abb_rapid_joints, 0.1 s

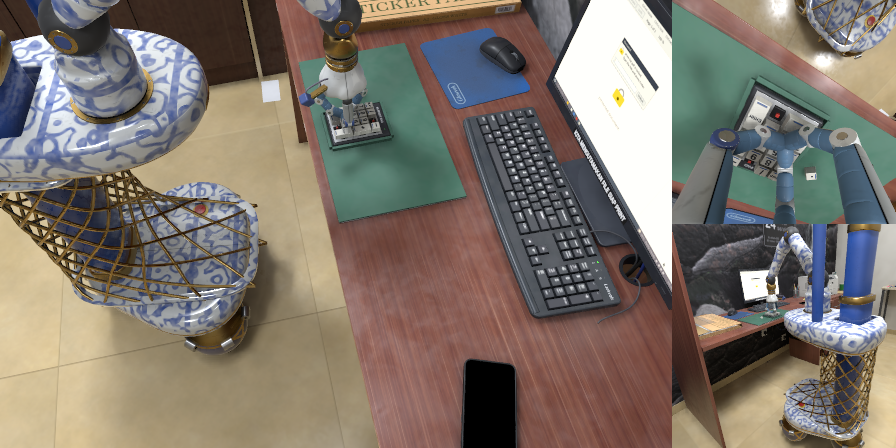R joints 11 39 11 108 -13 34 -91, 506 -22 784, 0 -1 -100, -15 99 -1, 0, tips 0 -5 131, 6 3 131, -5 4 130. Torso joints 484. Base. Camera 484 -822 1672, -1 52 -85, 100 -5 -4
MoveAbsJ [11.3,39.3,10.9,107.8,-12.9,34.3,-90.6], vmax, fine, tool0;
g_MoveTo 0.0;
Set_thumb [0.0,-5.1,130.5];
Set_index [6.1,3.5,130.5];
Set_middle [-5.0,4.4,130.4];
Set_torso [484.4];
Set_base [0.0,0.0,0.0];

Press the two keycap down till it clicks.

MoveAbsJ [10.4,37.9,10.6,107.7,-11.8,35.6,-87.9], vmax, fine, tool0;
Set_thumb [0.0,-13.1,131.5];
Set_index [10.1,5.5,130.5];
Set_middle [-10.0,5.4,130.4];
Set_base [0.2,0.0,0.0];
